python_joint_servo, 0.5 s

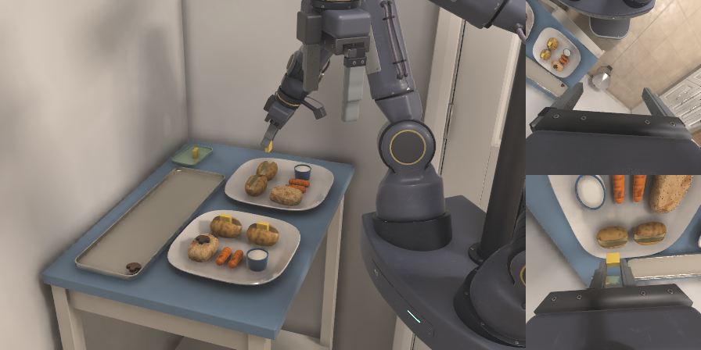R joints 28 8 -51 115 39 26 -70, 210 -596 116, 31 -26 -91, 64 77 0, 24. L joints -45 20 -4 58 -15 114 37, 373 60 482, 0 0 -100, 0 100 0, 110. Torso joints 551. Base. Camera 727 761 766, -31 -83 -46, -94 34 1
right.servo_j([0.481, 0.143, -0.894, 2.005, 0.689, 0.450, -1.228])
right.gripper.move(0.024)
left.servo_j([-0.786, 0.355, -0.067, 1.017, -0.260, 1.993, 0.641])
left.gripper.move(0.110)
torso.move(0.551)
base.move(0.000, 0.000, 0.000)

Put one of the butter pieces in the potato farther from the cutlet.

right.servo_j([0.627, 0.225, -0.785, 2.014, 0.921, 0.442, -1.468])
right.gripper.move(0.023)
